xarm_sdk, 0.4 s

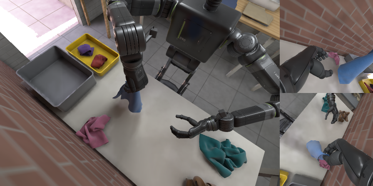R 501 -74 417, -2 -49 -87, 8 87 -49, 0, tips 17 44 123, 22 57 125, 5 52 124, -12 50 122, -27 52 110. L 467 183 241, 10 -93 -36, -99 -10 0, 50, tips 15 -14 125, 22 -79 125, 4 -79 126, -13 -80 122, -27 -82 109. Base. Camera 721 93 892, -38 -20 -90, -59 80 7
right.set_servo_cartesian([501.3, -73.8, 417.2, -150.9, 1.2, 175.5])
right.set_gripper_position(0)
right.move_thumb(16.9, 44.4, 122.5)
right.move_index(22.5, 56.9, 125.2)
right.move_middle(4.7, 52.2, 123.6)
right.move_ring(-12.3, 50.4, 121.5)
right.move_little(-27.3, 52.1, 109.5)
left.set_servo_cartesian([467.4, 182.9, 241.5, 179.7, -68.9, -83.8])
left.set_gripper_position(440)
left.move_thumb(14.7, -14.4, 124.8)
left.move_index(21.5, -79.0, 125.5)
left.move_middle(3.8, -79.2, 125.8)
left.move_ring(-12.8, -79.7, 121.5)
left.move_little(-27.1, -82.1, 109.4)
base.move(0.0, 0.0, 0.0)

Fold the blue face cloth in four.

right.set_servo_cartesian([500.8, -71.2, 415.6, -149.9, 0.6, 189.8])
right.move_thumb(19.4, 71.6, 107.5)
right.move_index(19.6, 38.3, 116.8)
right.move_middle(4.9, 46.3, 120.4)
right.move_ring(-12.3, 50.3, 121.6)
right.move_little(-27.3, 52.0, 109.5)
left.set_gripper_position(442)
left.move_thumb(14.8, -14.7, 124.8)
left.move_index(21.5, -78.6, 125.5)
left.move_middle(3.8, -78.7, 125.8)
left.move_ring(-12.8, -79.4, 121.6)
left.move_little(-27.2, -81.7, 109.3)
base.move(-0.1, 0.0, 0.0)
